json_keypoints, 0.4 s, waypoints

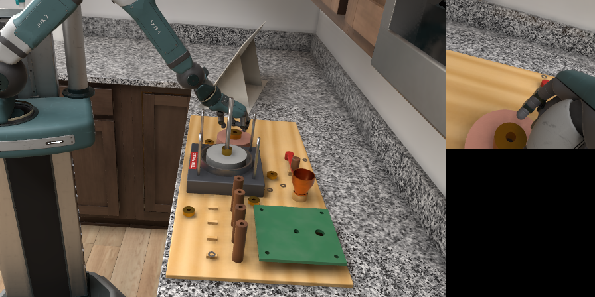R 62 615 990, -36 24 -90, 55 84 0, 32, tips 15 14 125, 15 79 125, 6 44 74. Base. Camera 1136 175 1556, -82 31 -49, 32 95 8
{"arm": {"points": [105.2, 586.7, 1098.5, 47.4, 593.7, 990.4, 75.8, 637.2, 990.5], "thumb": [15.1, 14.3, 124.7], "index": [15.4, 78.7, 125.3], "middle": [6.4, 43.8, 74.0]}, "base": [0.0, 0.0, 0.000]}

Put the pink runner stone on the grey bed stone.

{"arm": {"points": [108.0, 590.6, 1078.4, 50.9, 598.1, 970.0, 79.1, 641.3, 970.4], "thumb": [14.9, 14.4, 124.7], "index": [15.4, 78.6, 125.3], "middle": [6.4, 43.4, 73.6]}}
